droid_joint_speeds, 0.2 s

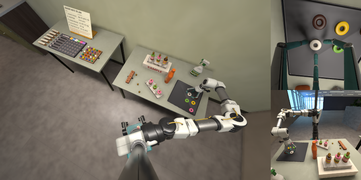R joints 71 107 -92 76 -76 67 36, 272 -741 34, 0 0 -100, -34 94 0, 58, tips 0 -36 200, 31 17 199, -30 18 199. Torso joints 263. Base. Camera 127 -29 1038, 35 -10 -93, -29 -96 -1

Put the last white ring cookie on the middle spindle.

[-0.01, 0.00, 0.00, 0.00, 0.00, 0.00, 0.00, 0.67, 0.000, 0.000, 0.000, 0.000, 0.000, 0.000, 0.000, 0.000, 0.000, 0.000, 0.000, 0.000, 0.00]
